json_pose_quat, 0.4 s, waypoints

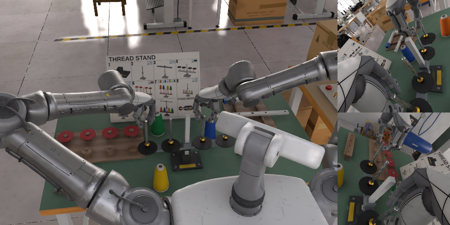R 553 -28 225, 0 -1 -100, 54 84 -1, 17, tips 16 34 134, 26 67 135, 7 67 136, -11 43 71. L 556 190 227, -1 2 -100, -64 77 2, 17, tips 16 -34 134, 25 -67 135, 7 -67 135, -11 -44 71. Base. Camera -358 210 1028, 76 -9 -64, -12 -99 -1
{"right": {"position": [0.553, -0.028, 0.225], "rotation": [0.001, 0.281, 0.960, -0.007], "gripper": 0.017, "thumb": [0.016, 0.034, 0.134], "index": [0.026, 0.067, 0.135], "middle": [0.007, 0.067, 0.136], "ring": [-0.011, 0.043, 0.071]}, "left": {"position": [0.556, 0.190, 0.227], "rotation": [0.004, 0.338, -0.941, -0.010], "gripper": 0.017, "thumb": [0.016, -0.034, 0.134], "index": [0.025, -0.067, 0.135], "middle": [0.007, -0.067, 0.135], "ring": [-0.011, -0.044, 0.071]}, "base": [0.000, 0.000, 0.000]}

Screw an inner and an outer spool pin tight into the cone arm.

{"right": {"position": [0.557, -0.028, 0.225], "rotation": [-0.002, -0.051, 0.999, -0.001], "thumb": [0.016, 0.035, 0.134], "index": [0.025, 0.067, 0.136], "middle": [0.007, 0.068, 0.136], "ring": [-0.011, 0.043, 0.072]}, "left": {"position": [0.554, 0.186, 0.227], "rotation": [-0.003, 0.631, -0.776, -0.006], "index": [0.025, -0.068, 0.135]}, "base": [0.000, -0.001, 0.000]}
